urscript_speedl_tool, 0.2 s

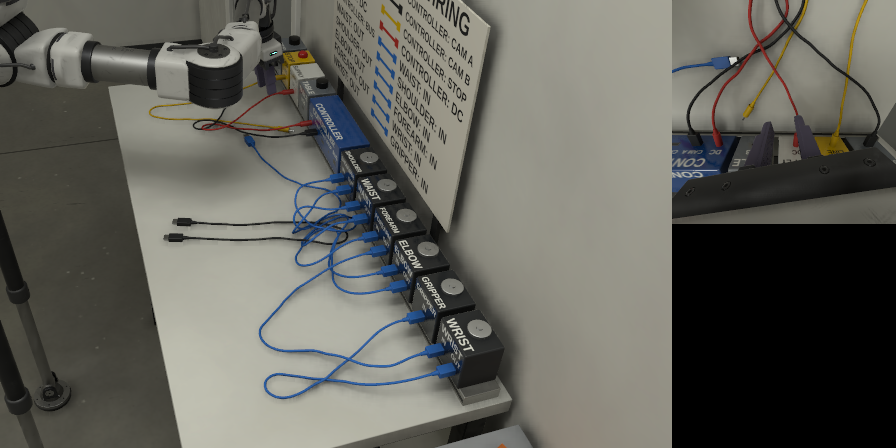R -110 810 1457, 12 99 9, -57 0 82, 30. Base. Camera 1696, 4 64 77, 100 -6 0

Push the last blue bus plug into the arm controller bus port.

speedl(in_tool([0.114, -0.089, -0.015, -0.19, 0.03, -1.27]), a=5)
rq_move(186)
set_base([0.000, 0.000, 0.00])
